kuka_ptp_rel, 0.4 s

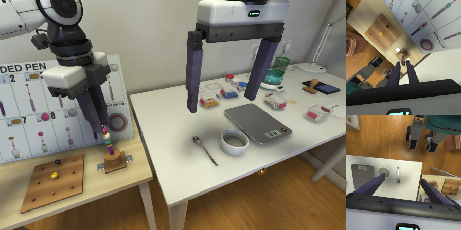R joints 144 44 -114 103 -51 98 -127, 384 -215 1022, 0 0 -100, 0 100 0, 128. L joints 110 14 -94 72 108 -96 -64, 509 51 923, 0 0 -100, 84 -54 0, 21. Torso joints 215. Base. Camera 152 -28 1197, 75 -25 -61, -32 -95 0

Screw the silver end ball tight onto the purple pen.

R: PTP_REL {A1 0.03, A2 -0.06, A3 0.02, A4 -0.13, A5 0.05, A6 0.09, A7 -0.05}
L: PTP_REL {A1 2.70, A2 -0.25, A3 -4.25, A4 0.18, A5 3.37, A6 2.51, A7 45.39}
